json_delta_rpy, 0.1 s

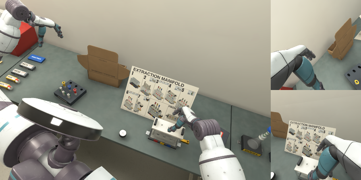R 636 -221 214, -13 42 -90, 95 31 0, 59, tips 22 3 153, 21 113 155, 9 54 93. L 547 638 321, 0 0 -100, -100 0 0, 119, tips 21 13 152, 30 -130 154, 6 -130 154. Camera 39 -313 1063, 56 33 -76, 61 -78 11

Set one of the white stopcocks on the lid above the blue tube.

{"right": {"position": {"x": 0.0, "y": 0.0, "z": 3.9}}, "left": {"position": {"x": 0.0, "y": 0.0, "z": 4.0}}}
